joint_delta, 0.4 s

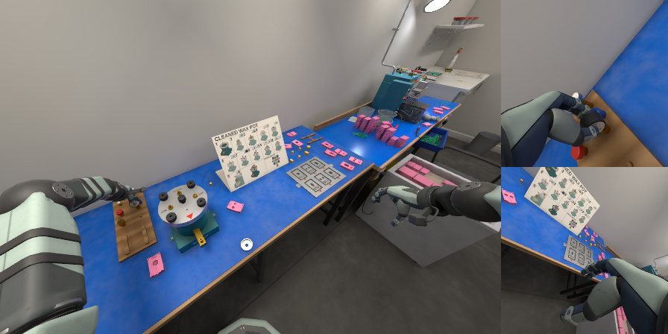R joints 171 77 27 120 66 -3 -61, 443 -363 1077, 0 -1 -100, 98 17 0, 65, tips 13 1 105, 20 78 106, 6 78 106, -8 34 56. L joints 111 42 0 64 11 -4 -10, 555 580 868, 0 0 -100, -77 -64 0, 13, tips 12 -26 104, 20 -51 105, 5 -52 105, -8 -34 53. Torso joints 761. Base. Camera 137 7 1500, 74 6 -67, 8 -100 0

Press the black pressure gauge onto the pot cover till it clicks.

R501501500500501500500501t500500500i500500500m500500500r500500499 L537500486522511496494487t501494499i499504499m500502500r500500497
